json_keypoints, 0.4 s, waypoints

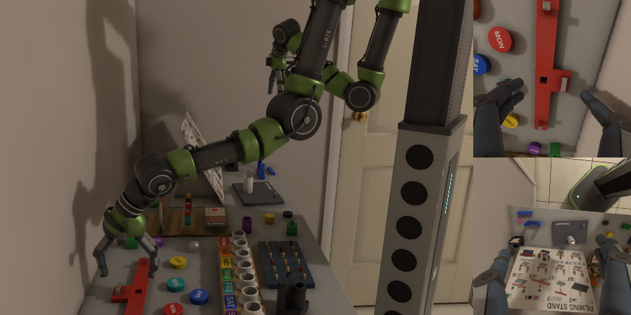R 481 -220 369, 0 0 -100, -77 64 0, 126, tips 0 -75 146, 12 74 147, -12 74 147. L 352 626 68, -1 -2 -100, 76 64 -2, 87, tips 0 53 145, 12 -52 147, -12 -52 147. Base. Camera -317 1167 578, 55 -79 -28, -81 -58 2
{"right": {"points": [481.1, -220.2, 488.6, 537.0, -267.0, 368.6, 425.2, -173.0, 368.7], "thumb": [0.0, -74.9, 145.6], "index": [11.5, 73.7, 146.7], "middle": [-11.5, 73.7, 146.7]}, "left": {"points": [353.2, 628.1, 188.0, 392.7, 660.7, 67.0, 310.8, 591.6, 69.1], "thumb": [0.0, 52.7, 145.4], "index": [11.5, -51.6, 146.8], "middle": [-11.5, -51.6, 146.8]}, "base": [0.0, 0.0, 0.000]}

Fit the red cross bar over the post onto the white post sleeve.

{"right": {"points": [481.1, -220.3, 488.6, 537.1, -267.0, 368.6, 425.3, -173.0, 368.7], "index": [11.5, 73.6, 146.8], "middle": [-11.5, 73.6, 146.8]}, "left": {"points": [352.6, 627.1, 135.3, 391.1, 660.9, 14.2, 309.3, 590.6, 16.6], "thumb": [0.0, 53.0, 145.4], "index": [11.5, -52.4, 146.6], "middle": [-11.5, -51.6, 146.7]}, "base": [0.1, 0.1, 0.000]}
